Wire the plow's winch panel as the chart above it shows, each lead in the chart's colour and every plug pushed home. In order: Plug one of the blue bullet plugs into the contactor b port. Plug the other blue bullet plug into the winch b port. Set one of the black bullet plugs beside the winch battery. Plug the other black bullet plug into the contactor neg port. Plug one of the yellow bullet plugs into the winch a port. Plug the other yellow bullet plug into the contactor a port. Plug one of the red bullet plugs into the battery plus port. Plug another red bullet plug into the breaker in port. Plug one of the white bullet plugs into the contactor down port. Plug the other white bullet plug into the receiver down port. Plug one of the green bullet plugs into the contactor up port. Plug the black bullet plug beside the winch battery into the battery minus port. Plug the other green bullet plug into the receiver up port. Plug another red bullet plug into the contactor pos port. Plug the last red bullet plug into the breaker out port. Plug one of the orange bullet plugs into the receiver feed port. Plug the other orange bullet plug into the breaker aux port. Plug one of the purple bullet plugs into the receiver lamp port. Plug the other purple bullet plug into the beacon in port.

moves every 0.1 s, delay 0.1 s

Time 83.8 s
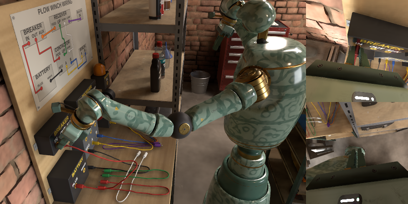C530 R573595552466594502507500600006e602558621 L418633412437577510515500599013e517620420

L501499501500500500510
hold
hold
L501500499
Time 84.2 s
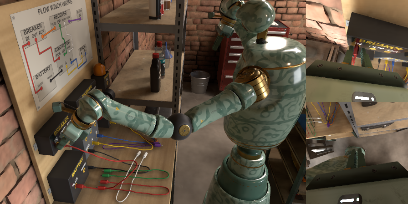C530 R573595552466594502507500600006e602558621 L418633412437577510515500599023e517620420

L502499499500500500537
L510492498
L520486498500500499500
L526484503500502499500
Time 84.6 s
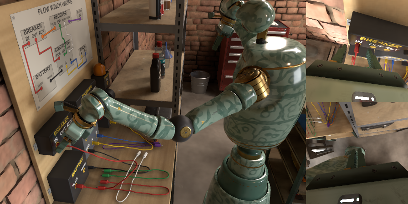C530 R573595552466594502507500600006e602558621 L422630412437577510515500599060e519622418

L527486510500506499500
L525492520500511499500
L524498530501516499500
L524501536501519499500
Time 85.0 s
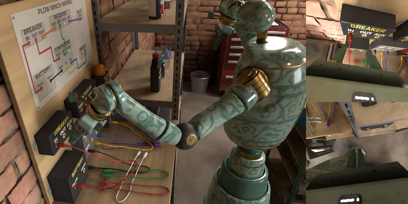C530 R573595552466594502507500600006e602558621 L434627422441578521533499594060e523628415

L523503538500520500500e505514503
L523504538500520500500e505513504
L523505537501519499500e505511502
L523508534501519499500e506511501
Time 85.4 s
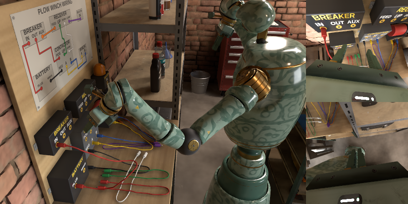C530 R573595552466594502507500600006e602558621 L444629437449577537558499581060e525634416

L522513532501520500500e507513501
L521517529501520500500e508514502
L521521525500520500500e508515503
L521525521500519500500e510516504
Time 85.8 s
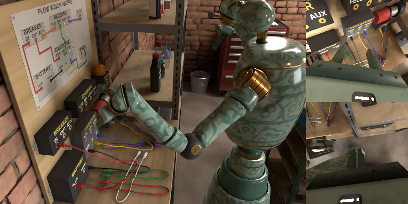C530 R573595552466594502507500600006e602558621 L452635448460577549577500564060e529640417

L521529518501519499500e511517505
L520532515501519499500
L519535513500519500500
L519536512500519500500
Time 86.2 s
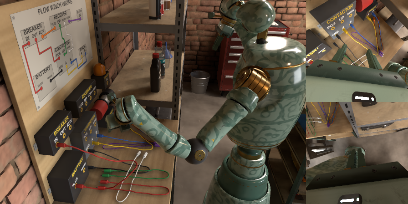C530 R573595552466594502507500600006e602558621 L461649455476577559592499539060e534648419

L519536511500519500500e510516509
L519535511500519500500e509515511
L519535511500518500500e508512510
L519536511500518500500e508511509
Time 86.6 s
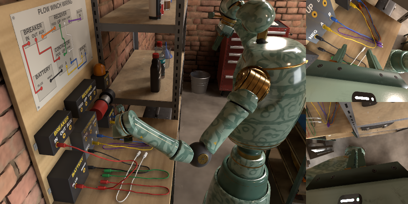C530 R573595552466594502507500600006e602558621 L470666460493576564599500511060e539655423

L519535511500518500500e507508504
L519536511500519500500e506506501
L518534509500518500500e504506505
L517530508500516500500
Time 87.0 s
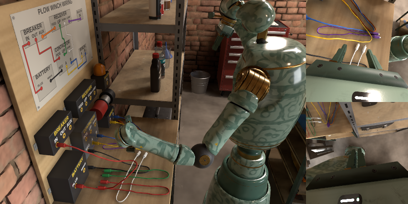C530 R573595552466594502507500600006e602558621 L478682465511576564598500483060e541658426

L513524507500513500500
L508514504500507500500
hold
hold
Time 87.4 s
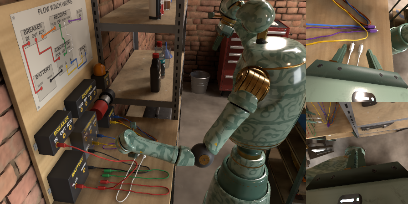C530 R573595552466594502507500600006e602558621 L482688467519576562596500471060e542660428

hold
hold
hold
L500499499
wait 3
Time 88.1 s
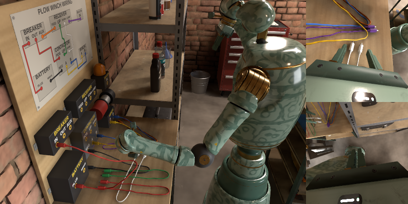C530 R573595552466594502507500600006e602558621 L481688466519576562596500471060e542659428

L502506505499501500500
L503512509
L502513509
L501511505
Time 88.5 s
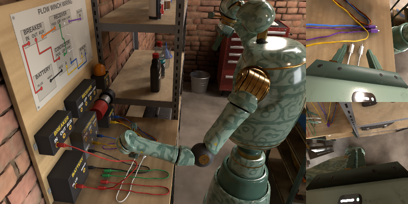C530 R573595552466594502507500600006e602558621 L482693470520576562595500470060e543661431

L501510503
L502509502
L501506502
hold
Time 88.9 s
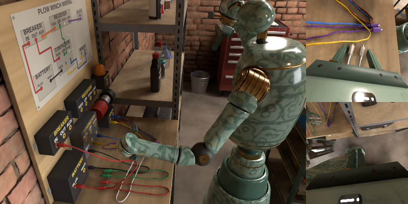C530 R573595552466594502507500600006e602558621 L483696470520576562595500470060e544662433

hold
L500499499500501500466
hold
hold
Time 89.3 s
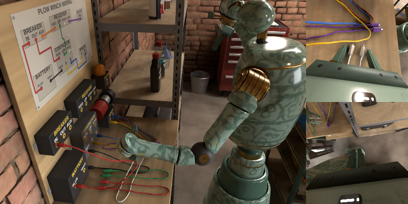C530 R573595552466594502507500600006e602558621 L482696470520576561595500469029e543662433

L501500500
L501498500
L499491497
L499483496
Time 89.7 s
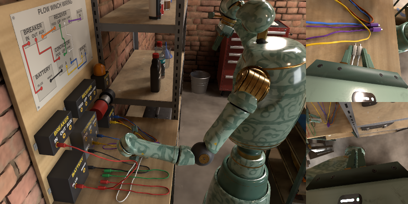C530 R573595552466594502507500600006e602558621 L482694469520576561595500469029e543662432

L503479506
L507480520
L510486531
L512493537e504508515
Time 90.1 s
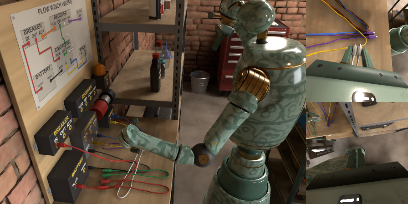C530 R573595552466594502507500600006e602558621 L485687477520577561595500470029e543661430

L512498539e506510521
L512500539e506509522
L513500539e506508523
L513501539
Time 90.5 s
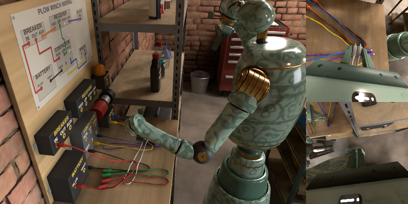C530 R573595552466594502507500600006e602558621 L490687494520577561595499469029e545665440

L512501539
L512502538
L511504533e508506525
L509506528
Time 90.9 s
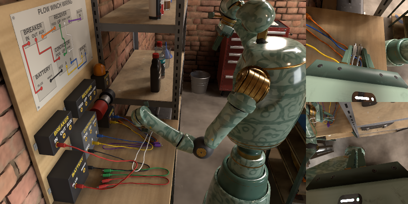C530 R573595552466594502507500600006e602558621 L495688511520576561595499469029e548668451

L508509524
L507510521
L506511519
L505510516
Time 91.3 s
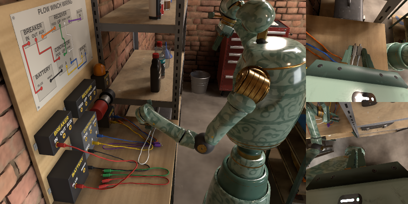C530 R573595552466594502507500600006e602558621 L498693521520576561595499469029e551669458

L504506509
hold
hold
hold
hold
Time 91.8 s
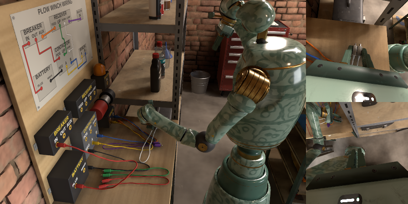C530 R573595552466594502507500600006e602558621 L499694523520576561595499469029e552669460

hold
L500502499e503501504
L500504499500499500527e504501504
L500503500
hold
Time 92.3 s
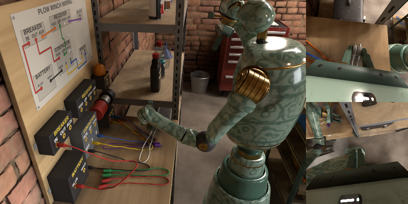C530 R573595552466594502507500600006e602558621 L499695523520576561595499470049e553669461

hold
L500498500
L499493497
L496487493
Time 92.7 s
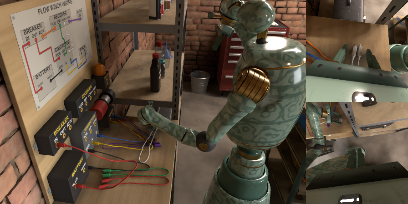C530 R573595552466594502507500600006e602558621 L499695523520576561595499470056e552669460

L492487491
L491491491
L494495495
hold
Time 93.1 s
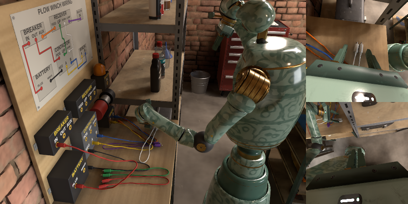C530 R573595552466594502507500600006e602558621 L496690519520576561595499470056e549668458

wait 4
L501500500
hold
hold
hold
L498501496500501500467
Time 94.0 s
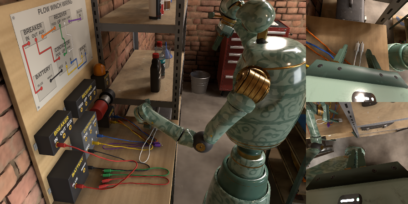C530 R573595552466594502507500600006e602558621 L496690519520576561595499470056e549668458

L495501492
L494501491501501500500
L495501493
L498501496500501501500
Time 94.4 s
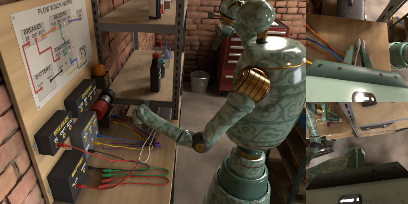C530 R573595552466594502507500600006e602558621 L494691517521576562595500469023e547667456

hold
L500505500
L500509500
L501510499e504502505
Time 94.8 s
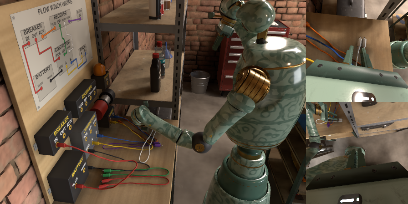C530 R573595552466594502507500600006e602558621 L493693516521576562595500468023e548667456

L501510499
L500506500
L501501500500500500515
L505499499
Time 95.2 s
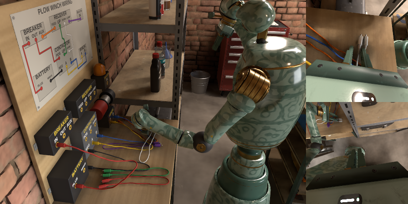C530 R573595552466594502507500600006e602558621 L494696516521576562595500468034e549668457

L509499497
L507499498
L503500500500500500487
L501500505
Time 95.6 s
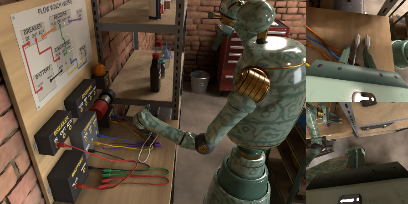C530 R573595552466594502507500600006e602558621 L496696515520576562595500468038e551669456

L502500510
L502499512
L502499512
L503500512
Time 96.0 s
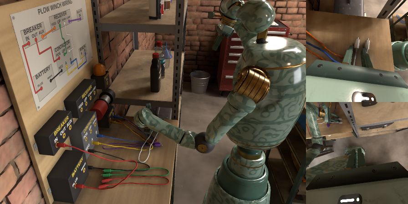C530 R573595552466594502507500600006e602558621 L497696519521576561595500468025e551669459

L504500511
L503500507
hold
hold
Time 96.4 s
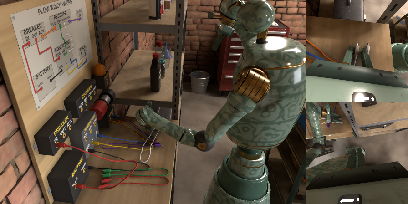C530 R573595552466594502507500600006e602558621 L498696523521576562595500468025e551669461

hold
L500500500500501500500
L500500500500502500500
hold
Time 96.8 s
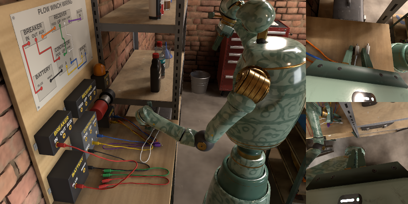C530 R573595552466594502507500600006e602558621 L498696523522576561594500467025e551668461

hold
L500500500500500500475
hold
hold
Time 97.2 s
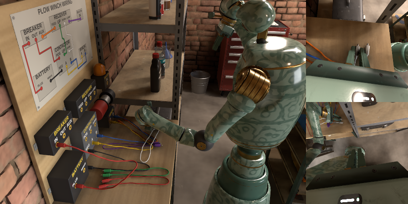C530 R573595552466594502507500600006e602558621 L498696523522576561594500466014e550668461

L500500500
L500498500e501500503
L497489498499499500500e497499502
L493480496499497500500
L487480496500491500500
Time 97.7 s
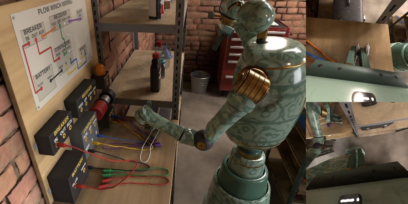C530 R573595552466594502507500600006e602558621 L497693523521577561595500468014e549668461

L482482496501485500500
L479484497500482500500
L478485497500481500500
L479485496500482500500e500499506
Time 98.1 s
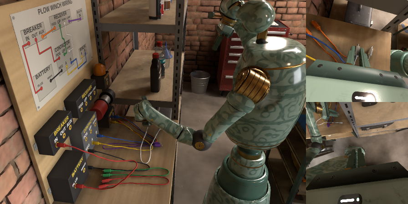C530 R573595552466594502507500600006e602558621 L488685521507577564599499490014e548667460

L479485496500482501500
L479485495500482501500
L479486493500482500500
L480487491500482500500
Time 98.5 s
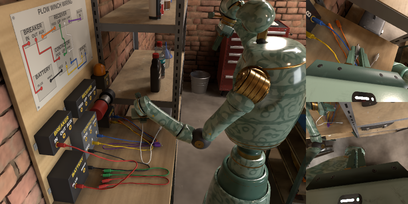C530 R573595552466594502507500600006e602558621 L479679519489577563598500518014e547666462

L480488490500481500500
L481488489500481500500
L482488487500482501500e500498505
L482489485500482501500e500499506
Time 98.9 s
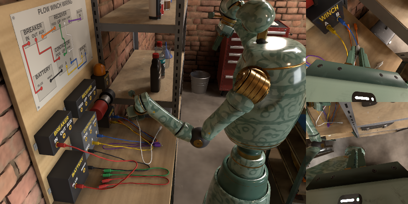C530 R573595552466594502507500600006e602558621 L470674514472577558589499545014e546665464

L483490484500482500500
L483491482500481500500
L484491481500482500500
L484491479500482500500
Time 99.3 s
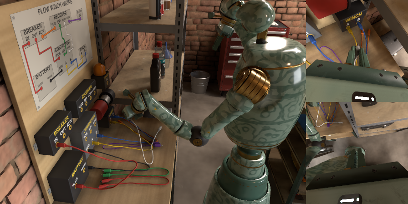C530 R573595552466594502507500600006e602558621 L462670507457577547573499568014e545665465

L484492479500482500500
L485492480500482501500
L485492479499481501500
L485492479499482500500
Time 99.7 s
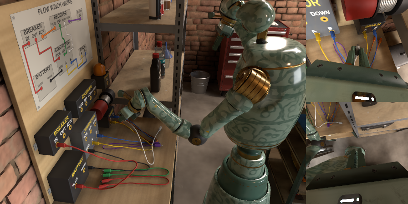C530 R573595552466594502507500600006e602558621 L455666498445576534552499586014e543664466

L486492480500482500500
L485492480500481500500
L484494482500483500500
L480498486500487500500
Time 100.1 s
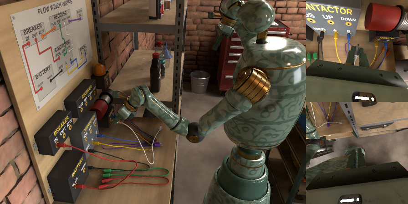C530 R573595552466594502507500600006e602558621 L448663489438577517526499597014e540661468

L477503491500492501500
L477506497500496501500
L479507501
L487505502
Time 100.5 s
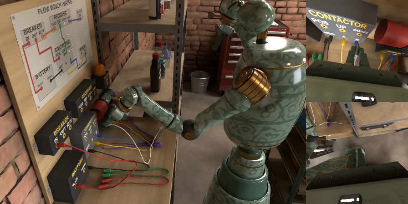C530 R573595552466594502507500600006e602558621 L438665486437577510515499599014e534656466

hold
hold
hold
L495500501
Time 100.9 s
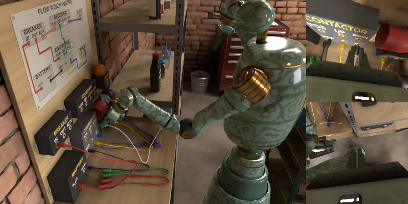C530 R573595552466594502507500600006e602558621 L436666486436577510515499599014e534656466

L490500501
L490500501
L492500501
L493499501
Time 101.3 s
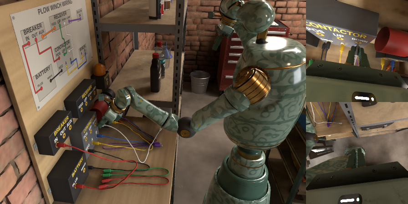C530 R573595552466594502507500600006e602558621 L432666487437577510515500599014e531653465

L491500501
L490499502500500501500
L489499501
L490499501
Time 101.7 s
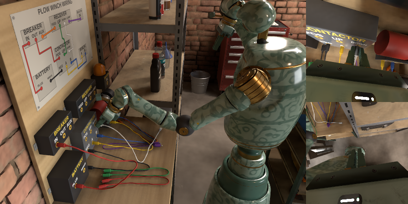C530 R574595552465594502507500600006e602558621 L430666487437577510515500599014e529651465

hold
hold
hold
L497499500
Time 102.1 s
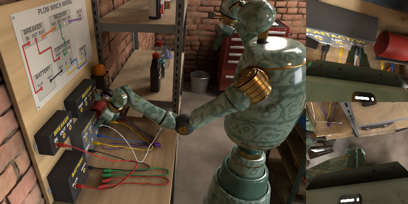C530 R574595552465594502507500600006e602558621 L430666487438578510515500599013e528651466

L501499499
hold
L501499500500500501510
hold
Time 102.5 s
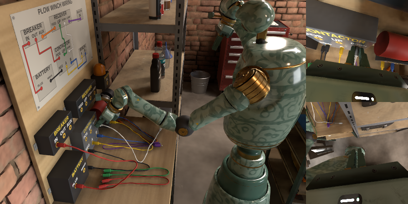C530 R573595552466594502507500600006e602558621 L430666487436576510515500599023e529652465

L502499500
L510493499500500499500
L519486498
L525486498500501499500
